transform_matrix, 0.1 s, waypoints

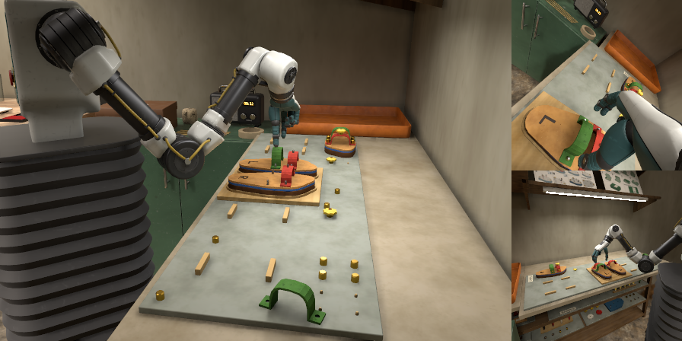R 519 -156 127, 0 0 -100, 64 77 0, 77, tips 15 1 125, 24 93 125, 6 93 125, -10 40 65, -21 39 60. Base. Camera -95 -1127 429, 46 83 -33, 87 -49 -1
matrix: -0.766 0.642 0.001 0.519 0.642 0.766 0.000 -0.156 -0.001 0.000 -1.000 0.127; gripper: 0.077; thumb: 0.015 0.001 0.125; index: 0.024 0.093 0.125; middle: 0.006 0.093 0.125; ring: -0.010 0.040 0.065; little: -0.021 0.039 0.060
base: 0.000 0.000 0.000

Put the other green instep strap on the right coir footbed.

matrix: -0.769 0.640 -0.002 0.519 0.640 0.769 0.002 -0.156 0.003 0.000 -1.000 0.127; gripper: 0.078; thumb: 0.015 0.000 0.125; ring: -0.010 0.040 0.066
base: 0.000 0.003 -0.056
